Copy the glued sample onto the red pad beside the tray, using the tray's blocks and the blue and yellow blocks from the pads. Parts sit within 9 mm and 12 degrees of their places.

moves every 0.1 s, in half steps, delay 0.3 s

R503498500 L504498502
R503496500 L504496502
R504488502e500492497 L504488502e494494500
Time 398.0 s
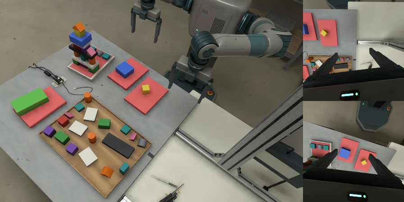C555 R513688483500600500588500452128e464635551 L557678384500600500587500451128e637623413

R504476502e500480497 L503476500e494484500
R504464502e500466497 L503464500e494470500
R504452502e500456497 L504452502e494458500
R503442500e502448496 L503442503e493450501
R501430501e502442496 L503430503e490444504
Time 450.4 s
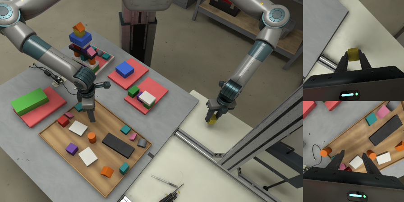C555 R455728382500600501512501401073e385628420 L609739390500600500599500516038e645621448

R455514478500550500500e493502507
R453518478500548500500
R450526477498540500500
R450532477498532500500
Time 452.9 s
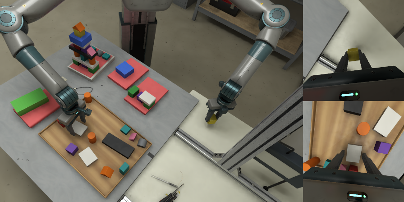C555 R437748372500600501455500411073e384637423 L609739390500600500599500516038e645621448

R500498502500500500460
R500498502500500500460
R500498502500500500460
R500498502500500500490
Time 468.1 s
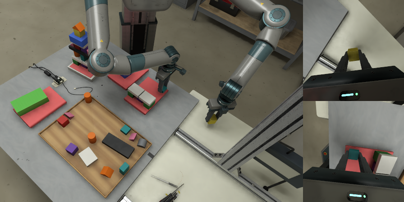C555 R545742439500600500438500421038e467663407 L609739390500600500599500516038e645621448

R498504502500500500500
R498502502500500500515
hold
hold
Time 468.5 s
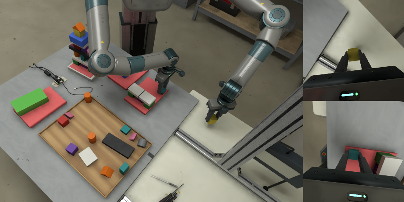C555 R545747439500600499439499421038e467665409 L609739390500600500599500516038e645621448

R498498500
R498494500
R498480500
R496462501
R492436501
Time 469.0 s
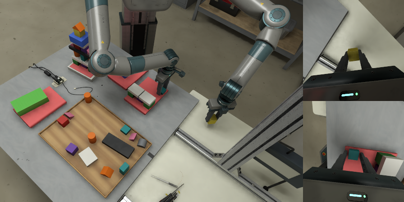C555 R545748439500600500439499421053e467666409 L609739390500600500599500516038e645621448

R484418498
R456408492
R423410486500502500500e431442465
R390426479
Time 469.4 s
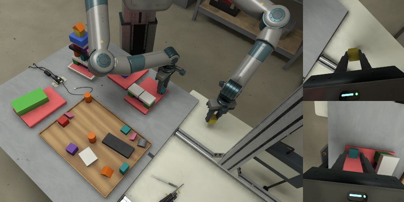C555 R544743439500600499439499421053e467664407 L609739390500600500599500516038e645621448

R369446474
R357468471502502502500
R351480470
R349490470502504502500e339462516
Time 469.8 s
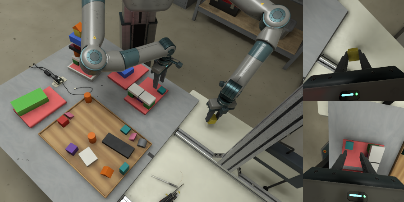C555 R535729437500600499438499421053e458655402 L609740390500600500599500516038e645621448

R349496472e338462528
R349500470e336458539
R351502470500502500500e338458553
R351502470e341454562
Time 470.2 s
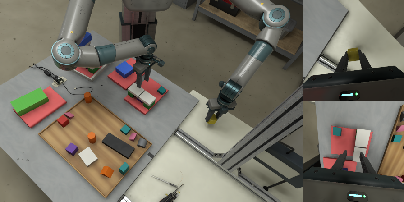C555 R512725432500600500437500422053e433650402 L609739390500600500599500516038e645621448

R351502470500504502500e348452571
R351502472e352452583
R351504470e363448589
R355506471500502500500e372448596
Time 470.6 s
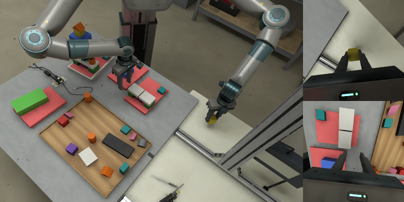C555 R488725426500600500436500423053e406643409 L609739390500600500599500516038e645621448

R359508473498502500500e388450596
R375510475
R392512478
R419514485
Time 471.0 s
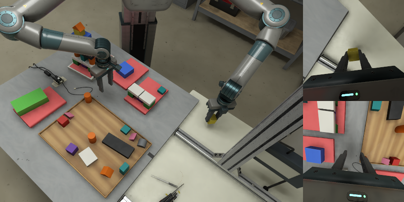C555 R464726421500600500435500424053e382635424 L609739390500600500599500516038e645621448

R442516490
R469512494
hold
R496502501
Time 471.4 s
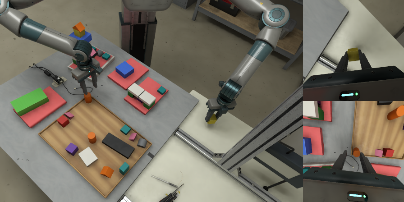C555 R445728417500600500435500424053e369629437 L609739390500600499599500516038e645621448

hold
hold
hold
hold
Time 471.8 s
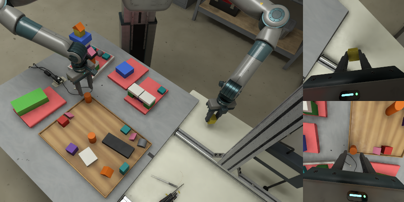C555 R441730416500600500435500424053e367628440 L609739390500600500599500516038e645621448

R505498503
hold
R505498503
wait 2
R502512502500502500500
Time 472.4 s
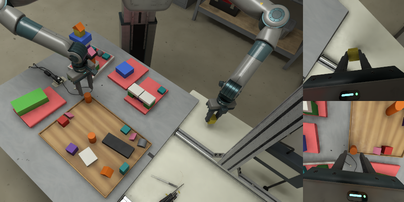C555 R441730417500600500435499424053e367628440 L609739390500600500599500516038e645621448

R502530502502502500500
R502550502
R502562502
R500566502
R500562502e520526483
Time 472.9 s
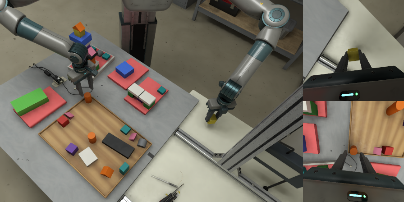C555 R442732417500600500434500425053e368629439 L609739390500600500599500516038e645621448

R500548502
R500534502
R500520502
hold
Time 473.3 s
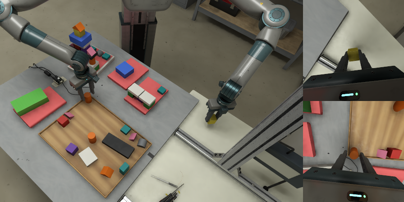C555 R442741417500600501434501425053e370634437 L609739390500600500599500516038e645621448

R500502502
R500498502500500500460
R502498502500500500460
R500498502500500500462
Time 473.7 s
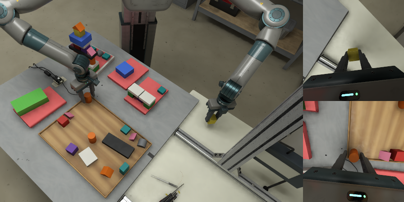C555 R442747417500600501434500425053e372636436 L609739390500600500599500516038e645621448

hold
R500498502
hold
R500494502
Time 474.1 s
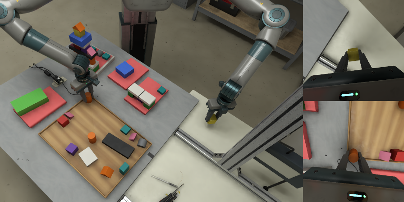C555 R442747417500600501434500425034e372636436 L609739390500600500599500516038e645621448

R500480502
R502462502
R514442502
R533428502
R567426501
R599432499500498500500e558504434
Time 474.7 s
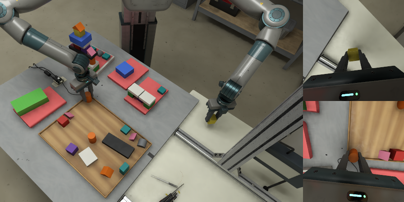C555 R442745417500600501434500425034e371635437 L609739390500600500599500516038e645621448

R627444497e587516409
R639454497e606522401
R645464498500498500500e618526401
R647468500500496500500e630528405
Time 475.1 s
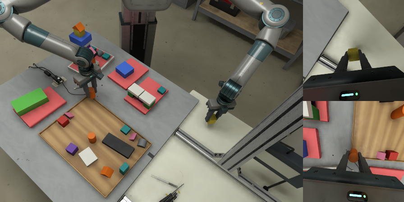C555 R450734416500600500434500425034e373633433 L609739390500600500599500516038e645621448

R647472500e637522411
R649474498500496500500
R649476498
R649478500500496498500
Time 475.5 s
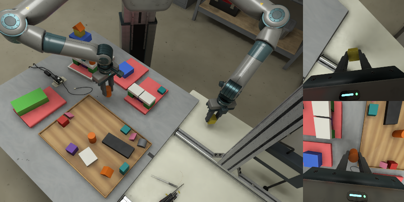C555 R473727416500600501435500424034e391637417 L609739390500600500599500516038e645621448

R645480498
R639482499498496498500e642510458
R623488499e629506468
R607492499e612502477
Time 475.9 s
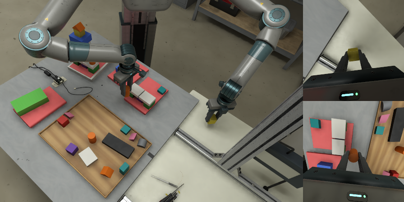C555 R497724415499600501437500423034e414640405 L609739390500600500599500516038e645621448

R581502499
R559506500
R533508502
hold
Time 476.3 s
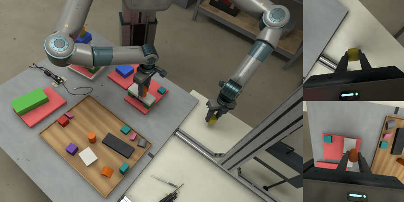C555 R518722415499600500438500421034e436642399 L609739390500600500599500516038e645621448

hold
hold
hold
hold
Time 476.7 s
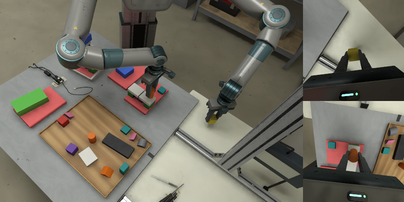C555 R526723414500600500438500421034e443643398 L609739390500600500599500516038e645621448

hold
R496498501
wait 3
R496514503
R496528503
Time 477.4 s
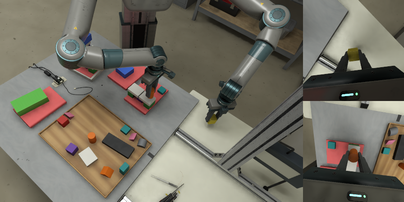C555 R525723414500600500438500421034e443643398 L609739390500600500599500516038e645621448

R496534503
R498528502
R498518502
R498510502
hold
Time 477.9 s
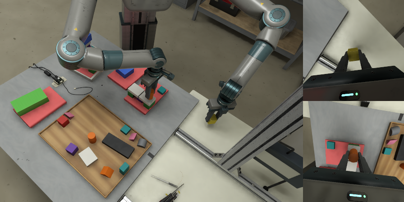C555 R525726414500600500438500422034e443645399 L609739390500600500599500516038e645621448

R498500500500500500516
hold
hold
hold
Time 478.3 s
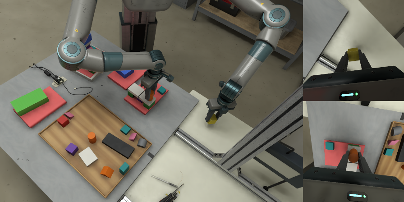C555 R525729414500600500438500421034e443647399 L609739390500600500599500516038e645621448

R498496502
R498484502
R498466502
R498442502
R498424498
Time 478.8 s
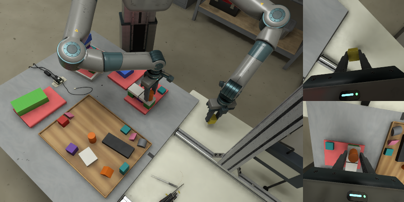C555 R525729414500600500438500421050e443647399 L609739390500600500599500516038e645621448

R497412478500498500500
R492416453500494500500
R489440417500488500500
R483472389500482500505
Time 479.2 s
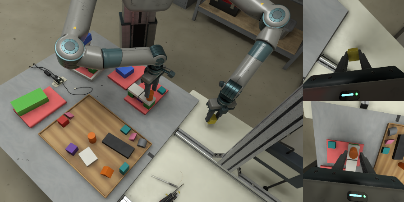C555 R525722414500600500438500421050e442643398 L609739390500600500599500516038e645621448

R480500371500476500500
R480516366500474500500
R480526366500474500500e500490498
R480534366498474500500
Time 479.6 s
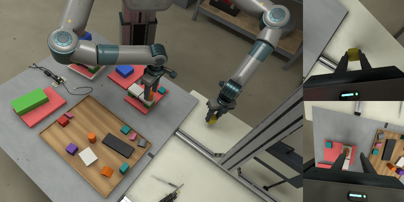C555 R523711401500600500444500417055e440635396 L609739390500600499599500516038e645621448

R482546369498472500500
R483556375498472500500
R483570389498474500500
R485580407498476498500
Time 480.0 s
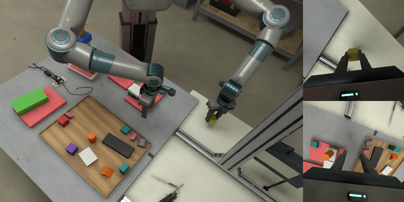C555 R520716379500600501456501410055e438633396 L609739390500600500599500516038e645621448

R489584433498480498500
R492582455496486499500
R497568476
R497554490496496501500
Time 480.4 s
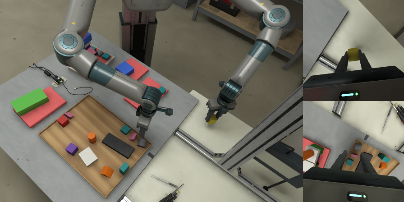C555 R518727361500600502470501405055e443636396 L609739390500600500599500516038e645621448

R500534498
hold
hold
hold
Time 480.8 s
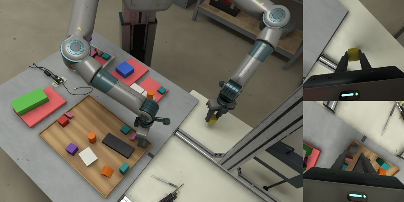C555 R518738356500600500475500403055e448643398 L609739390500600500599500516038e645621448

hold
R500510502500500498500
R500524502
R500536502
R500540502
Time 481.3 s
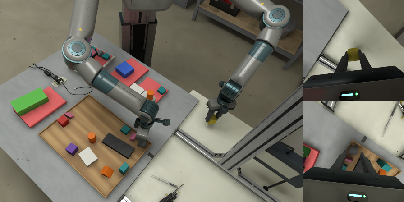C555 R518739356500600500475500403055e448644398 L609739390500600500599500516038e645621448

R500536502
R500528502
R498516502
hold
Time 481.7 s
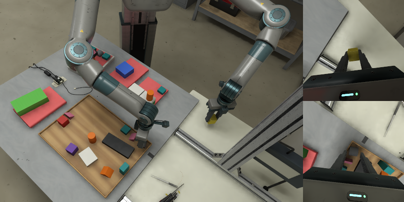C555 R518744356500600500475500403055e450647399 L609739390500600500599500516038e645621448

hold
R498498502500500500460
R498498502500500500460
R500498502500500500460
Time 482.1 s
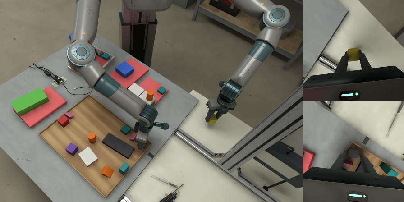C555 R518748356500600500475500403055e451649400 L609739390500600500599500516038e645621448

R500498502500500500490
R498498502500500500490
R498498502500500500490
R498494502
R498482502
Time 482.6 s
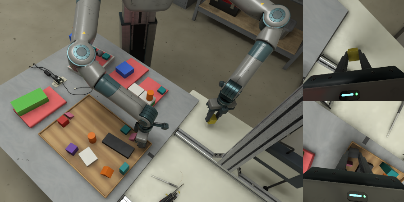C555 R518748356500600500475500403038e451649400 L609739390500600500599500516038e645621448

R498464502
R498438502
R499418504
R501396510500502500500
R501382522502504500500
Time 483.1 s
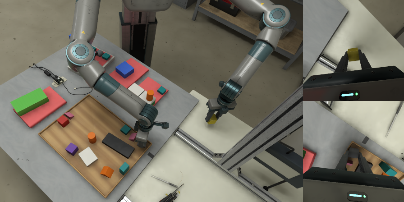C555 R518745356500600500475500403038e450648399 L609739390500600500599500516038e645621448

R506376544502508500500
R509382567502510500500
R515400593502514500500
R517418613502514500500
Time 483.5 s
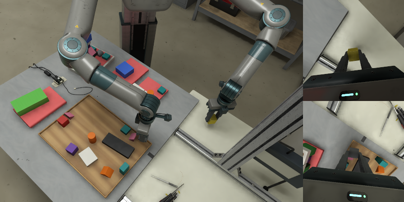C555 R518732357500600499474500403038e446640397 L609739390500600500599500516038e645621448

R520440629502516500500e491474495
R521458638502516502500e498488498
R522474642502516502500e510500499
R524484644502516500500e518510500
